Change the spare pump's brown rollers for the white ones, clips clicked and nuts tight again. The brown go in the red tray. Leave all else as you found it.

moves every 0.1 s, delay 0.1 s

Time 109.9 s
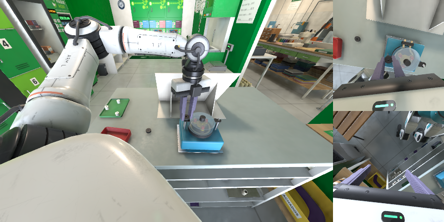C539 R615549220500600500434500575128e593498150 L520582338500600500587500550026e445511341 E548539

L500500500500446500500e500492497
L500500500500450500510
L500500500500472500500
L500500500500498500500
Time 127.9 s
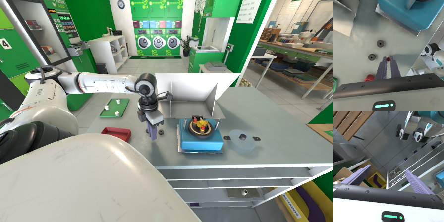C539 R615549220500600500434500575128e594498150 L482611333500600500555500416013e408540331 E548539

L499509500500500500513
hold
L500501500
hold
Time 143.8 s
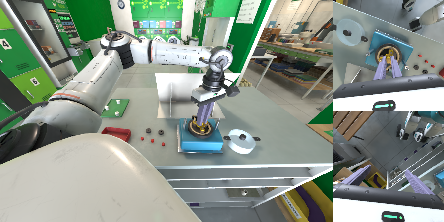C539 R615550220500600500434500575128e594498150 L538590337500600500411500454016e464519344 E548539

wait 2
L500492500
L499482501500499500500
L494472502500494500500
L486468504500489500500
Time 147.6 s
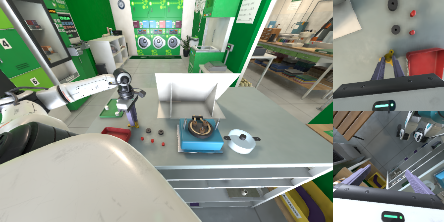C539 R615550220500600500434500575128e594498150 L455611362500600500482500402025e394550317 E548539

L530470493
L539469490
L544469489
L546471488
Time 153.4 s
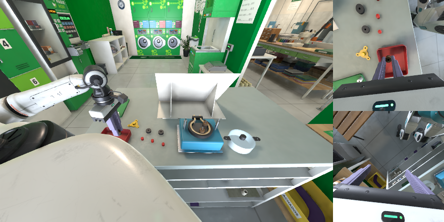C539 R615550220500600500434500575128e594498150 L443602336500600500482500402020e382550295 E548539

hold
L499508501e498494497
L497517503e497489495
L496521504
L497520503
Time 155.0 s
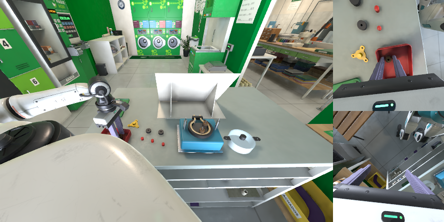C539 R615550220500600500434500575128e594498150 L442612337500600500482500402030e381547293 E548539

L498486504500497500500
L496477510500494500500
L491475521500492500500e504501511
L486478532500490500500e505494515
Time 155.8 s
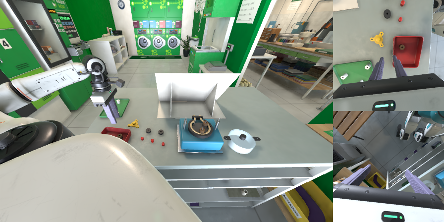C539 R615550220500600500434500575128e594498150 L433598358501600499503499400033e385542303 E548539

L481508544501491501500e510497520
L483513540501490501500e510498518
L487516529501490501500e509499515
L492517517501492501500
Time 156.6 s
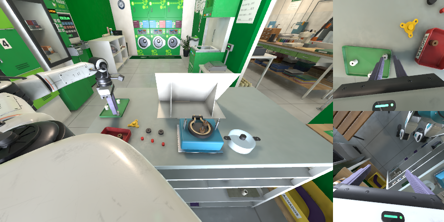C539 R615549220500600500434500575128e593498150 L424606379500600499523499403033e390541312 E548539

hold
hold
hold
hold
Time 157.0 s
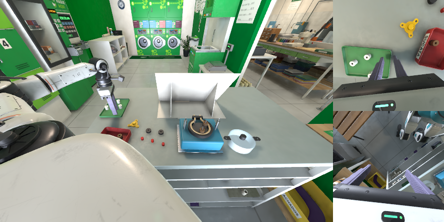C539 R615549220500600500434500575128e593498150 L424606379500600500523500403033e390541312 E548539

L499500510
L498501520
L498505523
L498508519
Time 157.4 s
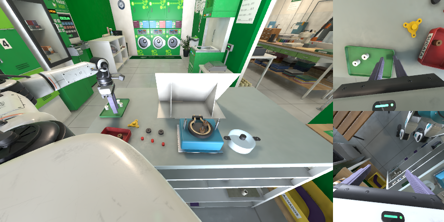C539 R615549220500600500434500575128e593498150 L423607385501600499523499403033e393541317 E548539

L499510511
L500511503501499500480
L500508500
L500503500
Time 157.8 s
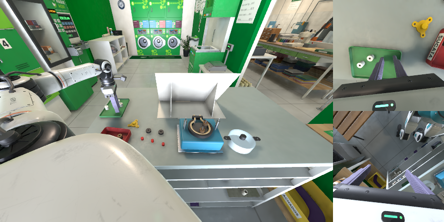C539 R615549220500600500434500575128e593498150 L423611389500600500524500403032e395540319 E548539

L501501500
hold
hold
hold
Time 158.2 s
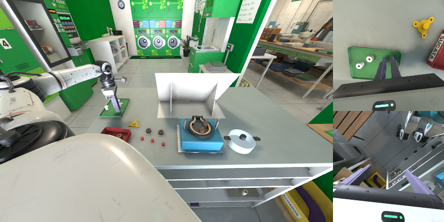C539 R615549220500600500434500575128e593498150 L423612389500600500524500403013e395540319 E548539

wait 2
L500498500
L500495501500499500519
L499490508500495500500
L499485517500491500500
L498485530500488501500
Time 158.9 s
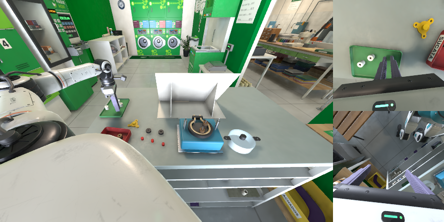C539 R615549220500600500434500575128e594498150 L423609391501600500529500404013e397540322 E548539

L498488539500486501500
L498496532500487500500
L498504519500490500500
L498506508501494501500
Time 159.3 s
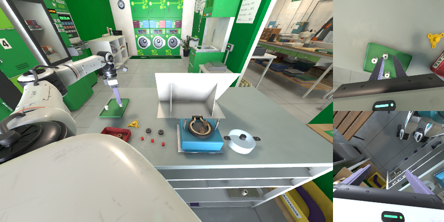C539 R615549220500600500434500575128e593498149 L422605404501600499547499412032e408539332 E548539

L500504502
hold
hold
hold
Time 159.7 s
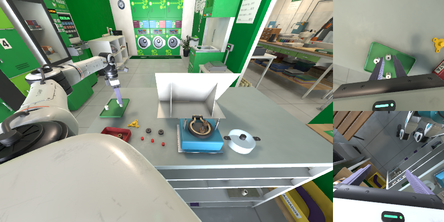C539 R615549220500600500434500575128e593498150 L422606406500600500550500413032e408539332 E548539

L500505500
L500511500
L500512500
L500510501500500500481
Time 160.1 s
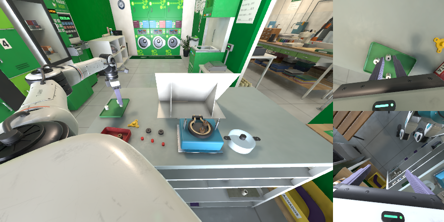C539 R615549220500600500434500575128e593498150 L422609406500600500550500413032e408540332 E548539

L500506500
L500503500
hold
hold
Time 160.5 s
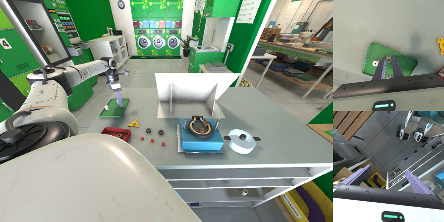C539 R615549220500600500434500575128e593498150 L422612406500600500550500413021e408540332 E548539

L500501500
hold
L500501500500500500490
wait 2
L500494500
L501486499
L506477494
L512472487
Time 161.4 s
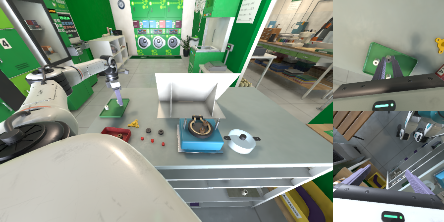C539 R615549220500600500434500575128e593498150 L422607405500600500550500413021e407539331 E548539

L521471478
L529473471
L533476468
L536479467
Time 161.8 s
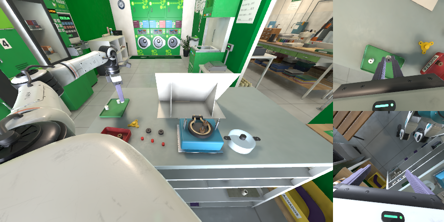C539 R615549220500600500434500575128e593498150 L433595395499600501550501413021e401539326 E548539

L538481467
L539482468
L540484469
L542485469
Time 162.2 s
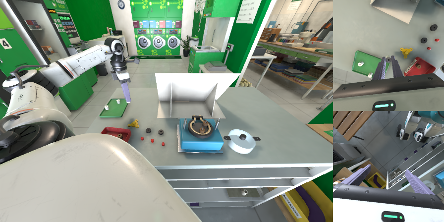C539 R615549220500600500434500575128e593498150 L449587381500600501550501413021e401539326 E548539

L544487470
L544488471
L545488473
L545489474
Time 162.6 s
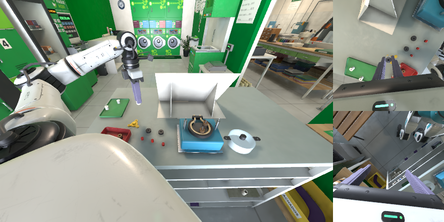C539 R615549220500600500434500575128e593498150 L468581368499600501550501413021e408538332 E548539

Re500500500 L545490475e526491517
L546491476
L547492478
L548495479
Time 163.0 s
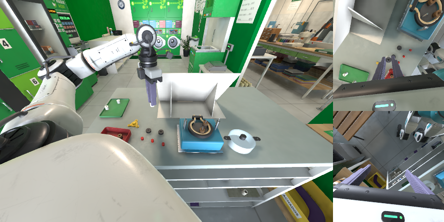C539 R615549220500600500434500575128e593498150 L488576357499600501550501413021e422534340 E548539

L549495480
L550496481
L550499483e543491510
L549502485e544491507
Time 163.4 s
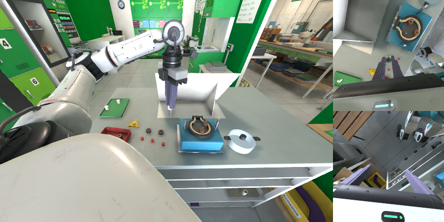C539 R615549220500600500434500575128e593498150 L509574348499600500550500413021e441530345 E548539

L548507486e542493504
L544513488
L531517493
L517519497
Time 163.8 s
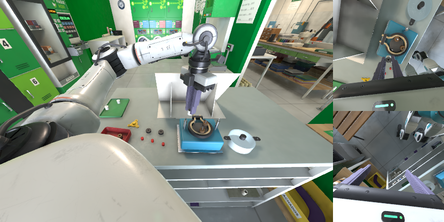C539 R615550220500600500434500575128e593498150 L529578342499600500550501413021e458528347 E548539

L507513499
L503505500
L500502500
hold
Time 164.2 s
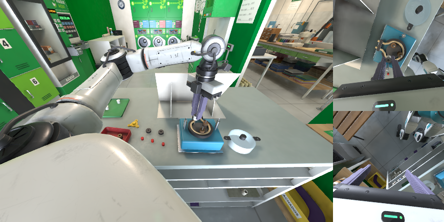C539 R615549220500600500434500575128e593498150 L532583341500600500550500413021e459530347 E548539

hold
hold
L500501500
L500502499
L500503499
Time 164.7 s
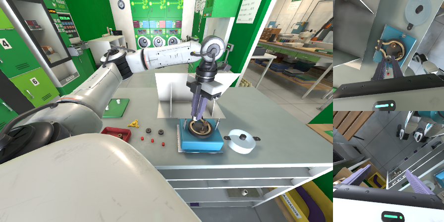C539 R615549220500600500434500575128e593498150 L532584341500600500550500413021e459530347 E548539

L500504500
L500505500
L500506500
L499506500
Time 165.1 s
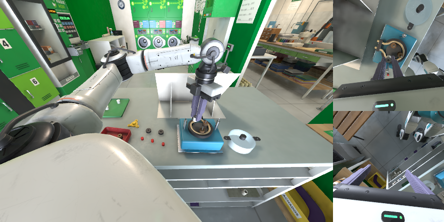C539 R615549220500600500434500575128e593498150 L532585341500600500550500413021e458531347 E548539

L499506500
L499506500
L500506500
L500506500
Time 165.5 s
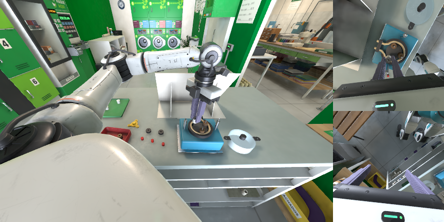C539 R615549220500600500434500575128e593498150 L532588341500600500550500413021e458532347 E548539

L500506500
L500505500
L500505500
L500505500
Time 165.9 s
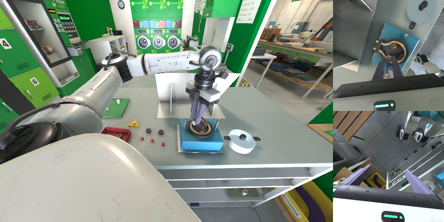C539 R615549220500600500434500575128e593498150 L532591341500600500550500413021e458533347 E548539

L499505500
L499506500
L500506500
L500504500
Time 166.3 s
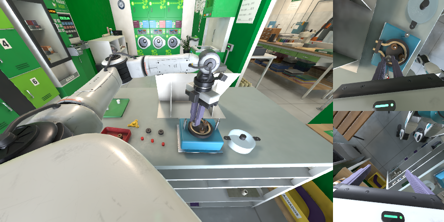C539 R615549220500600500434500575128e593498150 L532593341500600500550500413021e458534347 E548539

L500502500500500500512
hold
hold
hold
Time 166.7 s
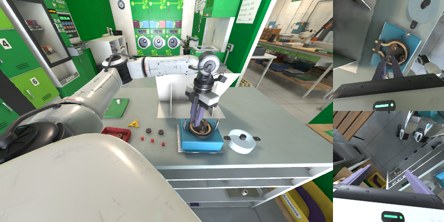C539 R615549220500600500434500575128e593498150 L532594341500600500550500413033e458534347 E548539

hold
hold
L500498500
L500494500
L504486500
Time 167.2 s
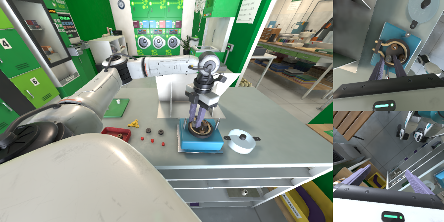C539 R615549220500600500434500575128e593498150 L532593341500600500550500413033e458534347 E548539

L509479500
L518482499
L526490499
L525500499
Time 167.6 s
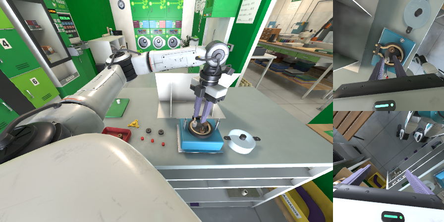C539 R615549220500600500434500575128e593498150 L540586341500600500550500413033e466531346 E548539

L519507499
L509508500
L503505500
L500502500
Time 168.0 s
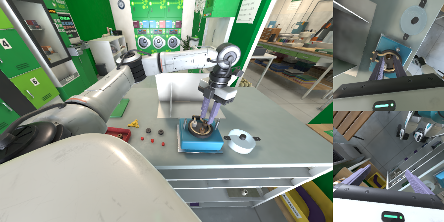C539 R615549220500600500434500575128e593498150 L545588341500600500550500413033e471532345 E548539

L500501500
hold
hold
L500505500
L500510500
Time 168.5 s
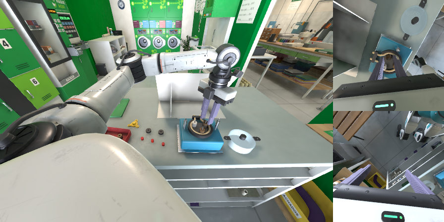C539 R615549220500600500434500575128e593498150 L545589341500600500550500413033e470532345 E548539

L500512500
L500511500500500500480
L500507500
hold
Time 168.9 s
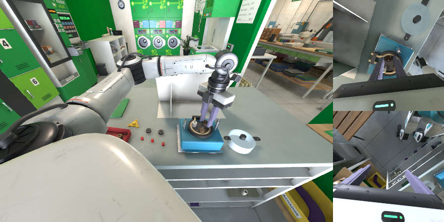C539 R615549220500600500434500575128e593498150 L545594341500600500550500413033e470534346 E548539

hold
L500500500
hold
hold
L500500500500500500490
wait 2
L500493500
L500485500
